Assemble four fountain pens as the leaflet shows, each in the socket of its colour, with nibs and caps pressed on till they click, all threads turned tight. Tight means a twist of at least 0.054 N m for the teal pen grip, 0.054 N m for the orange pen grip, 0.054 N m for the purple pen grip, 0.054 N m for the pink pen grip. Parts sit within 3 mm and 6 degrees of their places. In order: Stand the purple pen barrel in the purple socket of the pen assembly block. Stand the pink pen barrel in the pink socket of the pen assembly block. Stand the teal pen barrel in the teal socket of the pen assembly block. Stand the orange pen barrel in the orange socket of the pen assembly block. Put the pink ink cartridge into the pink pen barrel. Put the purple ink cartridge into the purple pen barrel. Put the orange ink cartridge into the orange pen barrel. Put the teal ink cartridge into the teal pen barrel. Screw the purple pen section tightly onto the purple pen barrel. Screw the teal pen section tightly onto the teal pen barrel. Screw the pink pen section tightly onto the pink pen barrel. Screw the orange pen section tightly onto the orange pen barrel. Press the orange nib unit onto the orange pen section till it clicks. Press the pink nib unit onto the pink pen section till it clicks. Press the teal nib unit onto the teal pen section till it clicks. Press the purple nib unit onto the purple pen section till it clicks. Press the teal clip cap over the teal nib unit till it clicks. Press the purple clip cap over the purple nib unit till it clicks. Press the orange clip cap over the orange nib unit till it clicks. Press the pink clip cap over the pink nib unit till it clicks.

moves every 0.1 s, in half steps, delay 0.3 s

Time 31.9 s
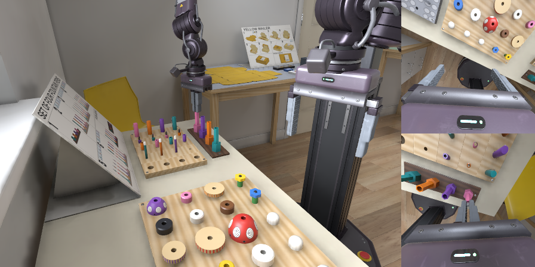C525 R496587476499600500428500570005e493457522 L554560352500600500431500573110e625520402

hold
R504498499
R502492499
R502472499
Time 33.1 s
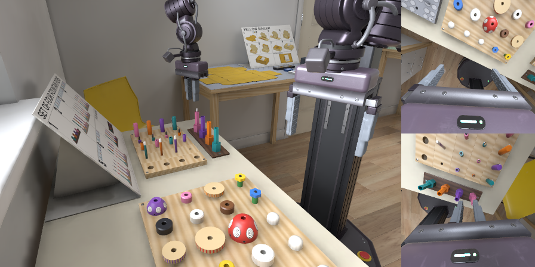C525 R492574465500600500428500570021e493455521 L554560352500600500431500573110e625520403

R472546413
R479546432
R486544455
R494540478
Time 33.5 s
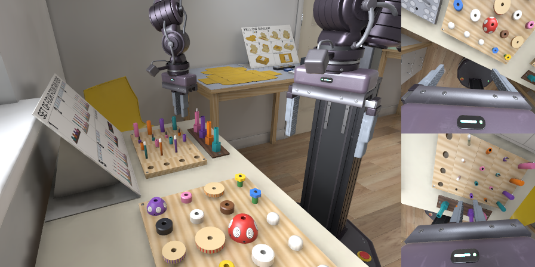C525 R483581442501600500428500570021e484463500 L553560352500600500431500573110e625520403

R500532494
R501516502
hold
hold
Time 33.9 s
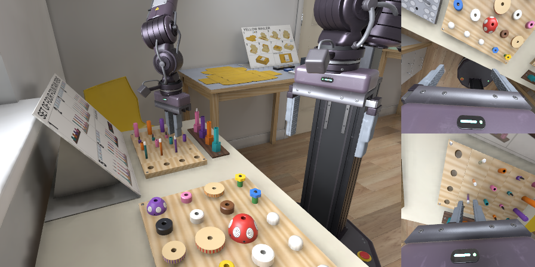C525 R479591431501600500428500570021e484471487 L554560352500600500431500573110e626520403

hold
R502498499499500502478
hold
R504500501500500500500
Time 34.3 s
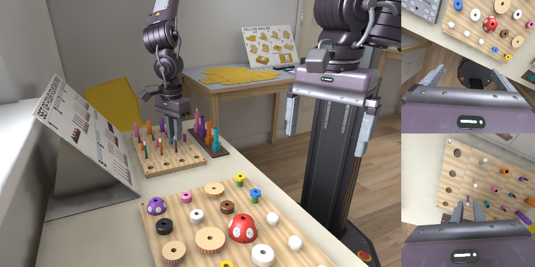C525 R479593432500600500428500570021e484473486 L554560352500600500431500573110e626520403

hold
hold
R502498501
R502474501e493484502
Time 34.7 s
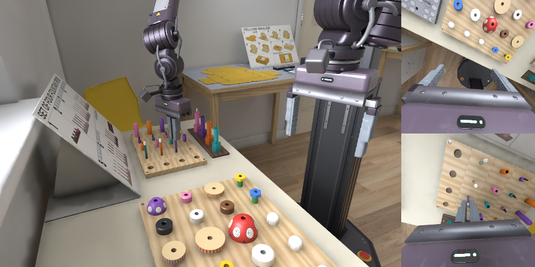C525 R479593431500600500428500570006e484473486 L554560352500600500431500573110e626520403

R502432501e488462520
R514412518e492454543
R535420547
R551434572
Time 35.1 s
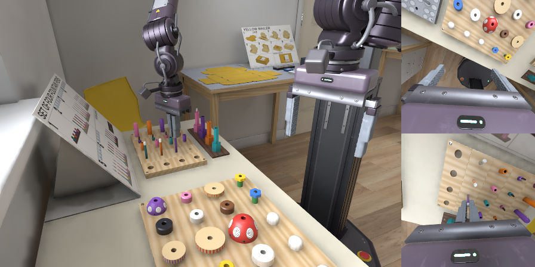C525 R479589431500600500428500570005e484471487 L553560352500600500431500573110e626520403

R556442582
R559452585
R561462586
R554482575
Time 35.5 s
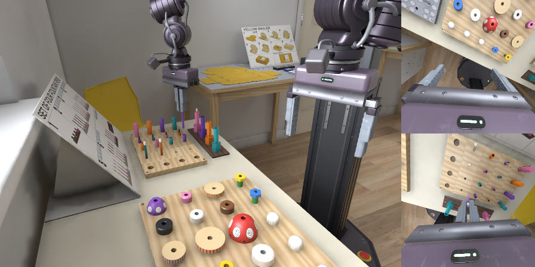C525 R487572443500600499428500570005e484461502 L554560352500600500431500573110e626519403

R541508555
R526524534
R510526515
R503518503
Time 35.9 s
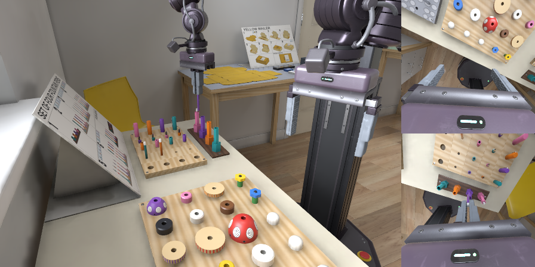C525 R499566460500600500428500570005e492454520 L554560352500600500431500573110e625519403

hold
hold
hold
R504508501
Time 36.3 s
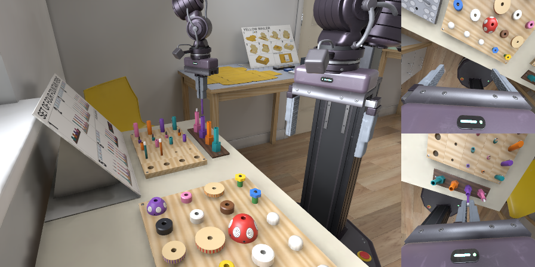C525 R501571463500600500428500570005e493455522 L553560352500600500431500573110e625519403

R502520501
R502536499
R502548499e485520471
R502552501
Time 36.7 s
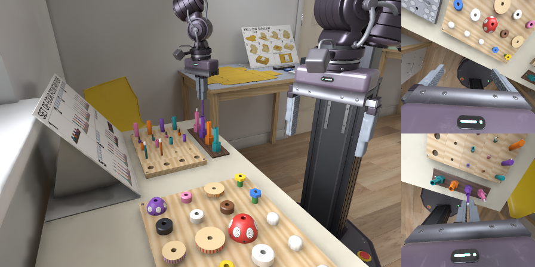C525 R501573463500600500428500570005e493455521 L554560352500600500431500573110e625519403

R502552501
R503548503
R501538502
R503524503
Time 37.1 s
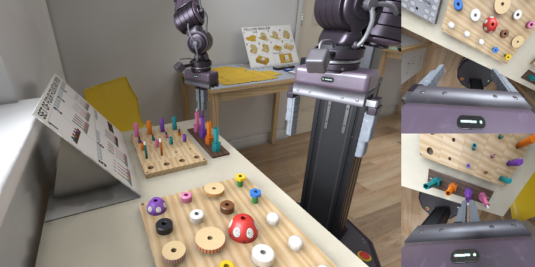C525 R501583463500600500428500570005e490459517 L554560352500600500431500573110e625519403

R503514503
hold
hold
R503506505
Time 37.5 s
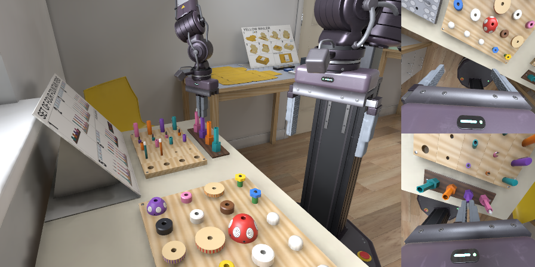C525 R501587463499600499428500570005e489462514 L554560352500600500431500573110e625519402

R503500505501500498516
hold
hold
hold
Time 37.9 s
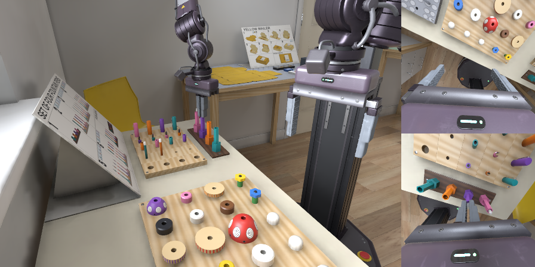C525 R501587463500600499428500570005e490462514 L554560352500600500431500573110e625520402

hold
hold
R502494499
R502474499
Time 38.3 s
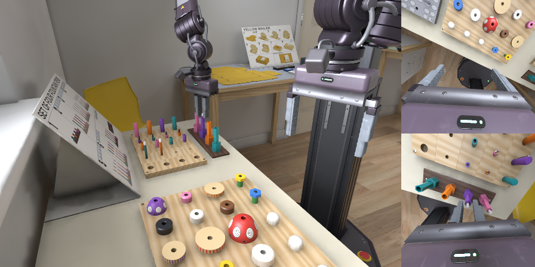C525 R501588463500600500428500570021e490462514 L554560352500600500431500573110e625520403

R499450496
R482436476
R463438454
R443464434
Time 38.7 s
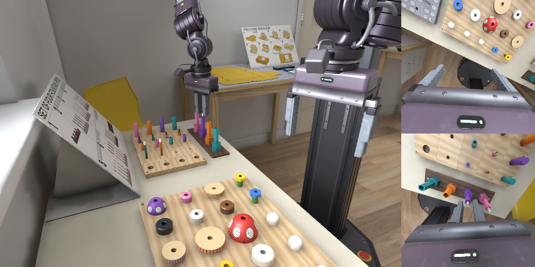C525 R501584463500600500428500570021e490461515 L553560352500600500431500573110e625520403

R432496423e468514429
R429518418
R431528419
R438538425
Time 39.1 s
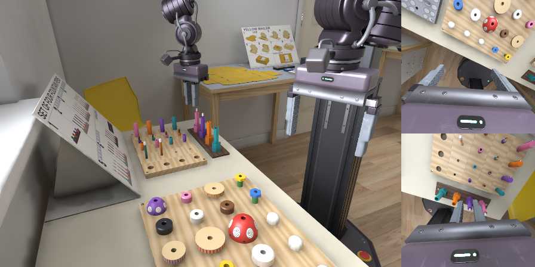C525 R491574452500600500428501570021e488459513 L554560352500600500431500573110e625520403

R441544430499500502500
R451546445
R467546462
R484542481e506522456
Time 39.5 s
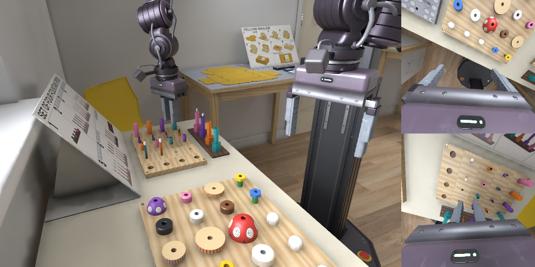C525 R475582434501600500428500570021e483465494 L553560352500600500431500573110e625520403

R495532495
R502516501
hold
hold
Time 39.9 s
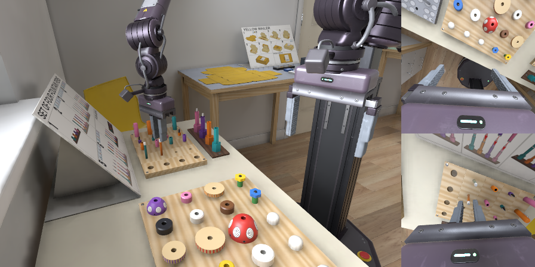C525 R468592427500600500428500570021e483471481 L554560352500600500431500573110e626520403

hold
R500498500500500500478
hold
hold
hold
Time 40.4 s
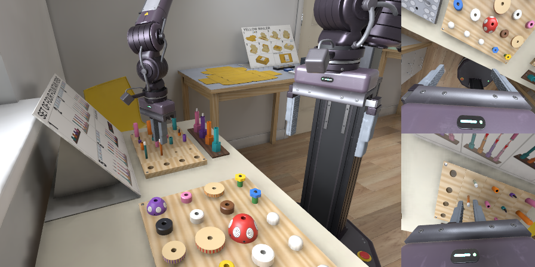C525 R469593427500600500428500570021e484473480 L554560352500600500431500573110e626520403

hold
hold
R504492501
R504462501
